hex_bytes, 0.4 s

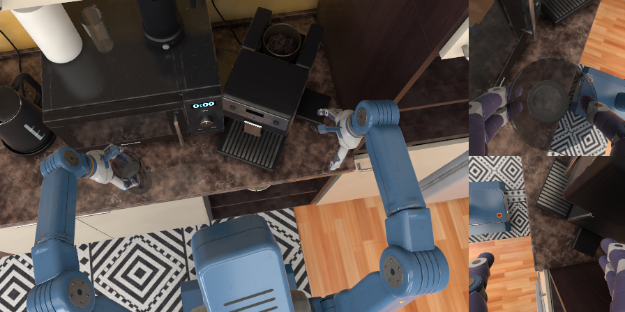R 254 1106 408, -22 96 14, -10 -17 98, 126, tips 0 -75 146, 12 74 147, -12 74 147. L -297 1209 358, 44 87 23, 48 -1 -88, 70, tips 0 49 146, 12 -38 146, -12 -38 146. Camera 1406, 0 95 31, 100 0 0

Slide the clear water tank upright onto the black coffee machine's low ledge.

80280C806800800800000800800800800800800800800800BA398C9FE7187F2976900800800800800800800800800800
